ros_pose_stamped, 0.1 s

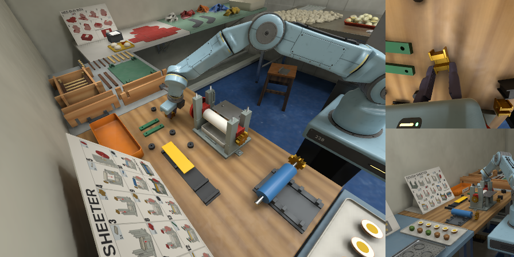R 515 -556 27, 7 -25 -97, -96 -30 0, 27. Base. Camera 816 19 539, -41 -59 -70, -78 62 -6
pose: {position: {x: 0.5146, y: -0.5565, z: 0.0269}, orientation: {x: 0.798, y: -0.588, z: 0.104, w: 0.078}}
gripper: {position: 0.0271}
base: {forward: 0.0000, left: 0.0000, turn_left: 0.000}

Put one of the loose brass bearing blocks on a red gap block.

pose: {position: {x: 0.5155, y: -0.5558, z: 0.0499}, orientation: {x: 0.790, y: -0.599, z: 0.103, w: 0.079}}
gripper: {position: 0.0000}
base: {forward: 0.0000, left: 0.0002, turn_left: 0.000}
